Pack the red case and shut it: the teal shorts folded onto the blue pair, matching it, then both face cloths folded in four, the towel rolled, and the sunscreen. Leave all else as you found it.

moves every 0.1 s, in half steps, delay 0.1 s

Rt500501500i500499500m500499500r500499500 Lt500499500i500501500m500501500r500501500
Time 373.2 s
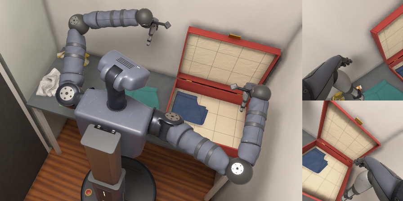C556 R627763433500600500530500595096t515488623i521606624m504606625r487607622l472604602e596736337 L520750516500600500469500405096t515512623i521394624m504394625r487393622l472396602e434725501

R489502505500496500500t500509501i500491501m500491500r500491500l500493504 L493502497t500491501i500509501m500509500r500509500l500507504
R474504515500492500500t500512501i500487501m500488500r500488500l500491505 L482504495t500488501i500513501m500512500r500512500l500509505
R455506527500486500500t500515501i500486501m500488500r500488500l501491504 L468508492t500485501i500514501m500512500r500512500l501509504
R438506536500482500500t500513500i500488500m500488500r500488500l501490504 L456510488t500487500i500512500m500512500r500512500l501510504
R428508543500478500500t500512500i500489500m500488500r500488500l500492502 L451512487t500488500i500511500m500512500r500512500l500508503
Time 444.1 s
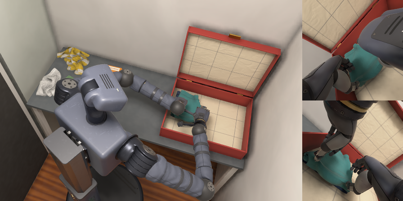C556 R594843457517591537519460590037t515521624i521573625m504573626r488573622l472575609e580799337 L567843465493600507458503409036t515479624i521428626m504427625r487427621l472425609e488788477

R502434482488490503500e534426490 L483434485500516500500e492464532
R506436477485486503500 L471436485500518500500
R508440473483486504500 L462438479500520500500
R511442466484486505500 L452442474500520500500
R512444463486488504500 L446448473501518502500
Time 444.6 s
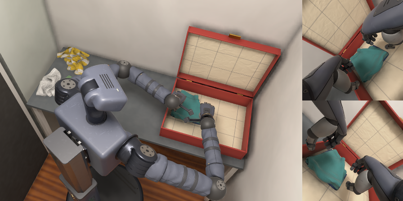C556 R595826449511596526510473596037t515521624i521573625m504573626r488573622l472575609e587781334 L558825460495600508443504418036t515479624i521428626m504427625r487427621l472425609e483780486

R511456466488490503500 L451460477499516503500
R508470476491492504500 L462472482498512501500
R504484488494496502500 L480486492e494490509
hold
hold
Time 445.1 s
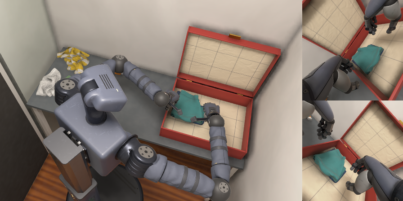C556 R597819443508598520504480598037t515521624i521573625m504573626r488573622l472575609e588776331 L550819456495600509436504423036t515479624i521428626m504427625r487427621l472425609e479778490

L502500499
B500500501
R500500500 B499500508
B497500520
R499500503 L498500501 B495500535
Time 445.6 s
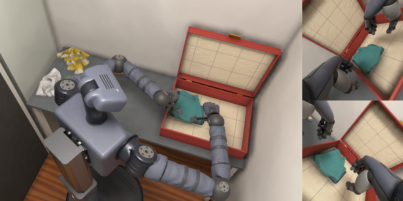C556 R595819446507598520502480598037t515521624i521573625m504573626r488573622l472575609e589776334 L548819458495600508438503421036t515479624i521428626m504427625r487427621l472425609e476778490

L497500502 B494500549
L495500503 B493500560
R497500502 B492499567
R497500502 B491499572
B490499573
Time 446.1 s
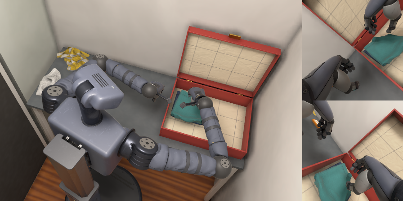C556 R573819473503598521480480596037t515521624i521573625m504573626r488573622l472575609e593776362 L525819473493600507458503409036t515479624i521428626m504427625r487427621l472425609e448778489

B490499572
B491499568
B492499561
B494500551
R503500498 B495500539
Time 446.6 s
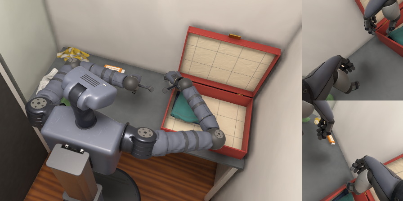C556 R544819495498598521457480588037t515521624i521573625m504573626r488573622l472575609e590776392 L497819483492600505481503402036t515479624i521428626m504427625r487427621l472425609e419778480

B497500525
R503500498 L503500498 B498500510
R503500498
hold
hold
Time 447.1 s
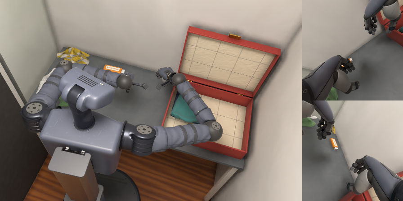C556 R539819497497598521453480586037t515521624i521573625m504573626r488573622l472575609e589776396 L492819484492600505485503401036t515479624i521428626m504427625r487427621l472425609e414778477

hold
hold
R486500500500498500500 L483500507
R471502500497496499500 L463502513499502498500
R452504500496494498500 L439506521499504498500
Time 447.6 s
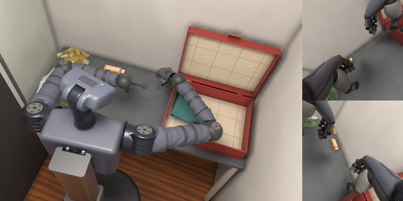C556 R536819497497598520452481586037t515521624i521573625m504573626r488573622l472575609e588776398 L489819485492600505485503401036t515479624i521428626m504427625r487427621l472425609e410778478

R439502502496494498500 L423506529499504498500
R433502501494492499500 L416506532499504498500e406496499
R433504501494492499500 L417506531499504498500e403492494
R435504500496492498500 L419506530499504498500e403494487
R436504501496492498500 L419506530498504497500e403496480
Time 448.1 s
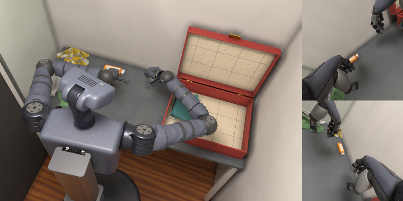C556 R519820497497599516446485583037t515521624i521573625m504573626r488573622l472575609e584780408 L467821493494600504481503402036t515479624i521428626m504427625r487427621l472425609e384778477

R436502501494492499500 L417506531e407494475
R433504501494492499500 L417506531497504499500e411492470
R435504500496492498500 L419506530497504499500e412490465
R436504501496492498500 L419506530499504498500e416488460
R436502501494492499500 L419506530499504498500
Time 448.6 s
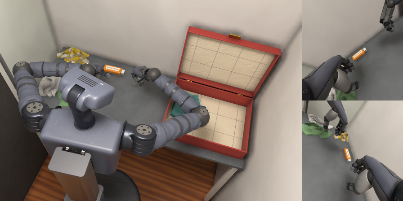C556 R501821498498599511440490579037t515521624i521573625m504573626r488573622l472575609e576782420 L444823502496600503477502403036t515479624i521428626m504427625r487427621l472425609e360775468

R435504500494492499500 L419506530499504498500
R435504500494492499500 L417506531499502498500
R436504501494492499500 L417506531499504498500
R436504501496492498500 L419506530499504498500
R436504501496492498500e460496541 L419506530499504498500
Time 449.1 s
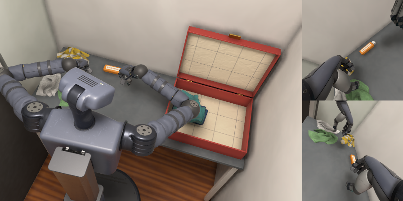C556 R483823497499600505434495575037t515521624i521573625m504573626r488573622l472575609e566785432 L422824510497600501474501404036t515479624i521428626m504427625r487427621l472425609e341772454

R435502500497492499500e458500537 L417506531499504498500
R435504500496492501500e457500536 L417506531498502497500
R435504500494492499500e452502536 L419506530498502497500
R439502502496492498500 L422506530499504498500
R450502500497494499500 L436504526
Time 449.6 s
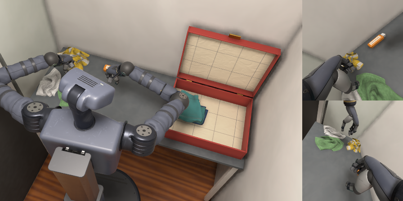C556 R467823497500600501428499570037t515521624i521573625m504573626r488573622l472575609e556784440 L402826517500600500471500404036t515479624i521428626m504427625r487427621l472425609e333769444

R464502500497496499500 L454502518500502500500
R483502499 L478502507
hold
hold
hold
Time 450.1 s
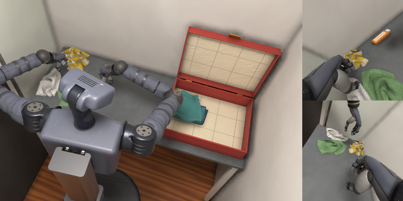C556 R461824497500600500427500568037t515521624i521573625m504573626r488573622l472575609e549785444 L393826520500600500470500405036t515479624i521428626m504427625r487427621l472425609e330768440

R513498498501504504500t500495501i500505501m500505500r500505500l500505500 L499506503i500501500r500501500l500501500
R528498496500510512500t500492501i500507501m500507500r500508500l501507500 L500514507502498499500t500495499i500503499m500501499
R547496491499516517500t500493500i500506500l500507500 L501524509t500499500i500501500m499500500
R556496487500520522500 L504530509500498500500t500496500i500502500m500501500e508502512
R559496488501522523500 L502530511500496500500t500493499i500504500m500502500
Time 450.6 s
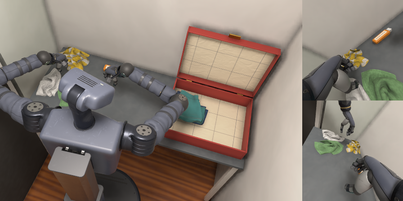C556 R469823496488599501435492576051t515514624i521580625m504580626r488581622l472583609e559788436 L393831522500600500471500404033t515477624i521429625m504428625r487428621l472426609e331769441

R556496487501522523500 L500530512t500501500i500499500m500501500
R553496486498522523500 L499534510500496500500i500498500
R550496489498522523500 L499532510
R547496488501522523500 L501532509502496499500
R547498488501520523500 L500532507
